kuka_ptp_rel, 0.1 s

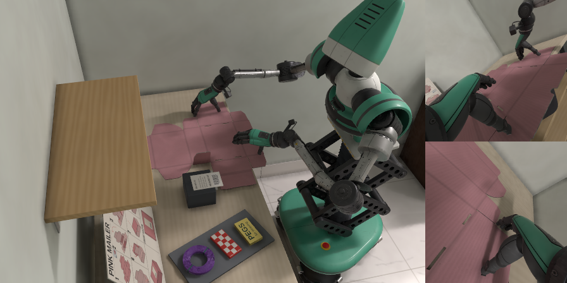R joints 32 46 -14 97 35 -74 15, 572 -365 17, -6 -10 -99, 100 -2 -5, 96, tips 15 -12 123, 21 106 124, 4 105 125, -13 107 122, -28 104 102. L joints 62 42 -82 126 2 -51 71, 457 -54 62, 33 -33 -88, -76 46 -46, 96, tips 15 12 123, 22 -106 124, 4 -106 125, -13 -107 122, -28 -104 102. Torso joints 199. Base. Camera 884 1207 1285, -16 -72 -67, -98 21 0

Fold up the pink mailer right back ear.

R: PTP_REL {A1 0.07, A2 -0.40, A3 -0.41, A4 0.34, A5 -0.55, A6 -0.22, A7 0.56}
L: PTP_REL {A1 -0.01, A2 0.00, A3 -0.01, A4 0.05, A5 -0.03, A6 -0.05, A7 0.00}
